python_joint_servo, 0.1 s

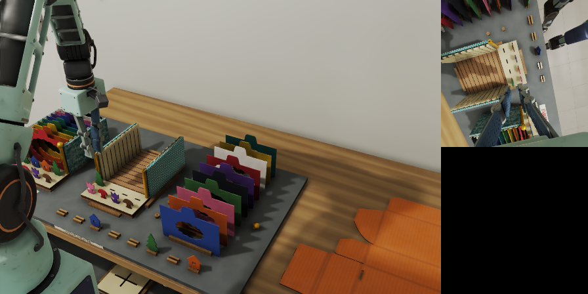R joints -13 37 20 104 -17 42 132, 466 232 969, 0 1 -100, -100 1 0, 20. Torso joints 446. Base. Camera -228 -503 1620, 73 38 -56, 46 -89 0
arm.servo_j([-0.222, 0.653, 0.342, 1.808, -0.300, 0.726, 2.307])
arm.gripper.move(0.020)
torso.move(0.446)
base.move(0.000, 0.000, 0.000)

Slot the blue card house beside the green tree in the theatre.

arm.servo_j([-0.199, 0.579, 0.339, 1.956, -0.291, 0.652, 2.302])
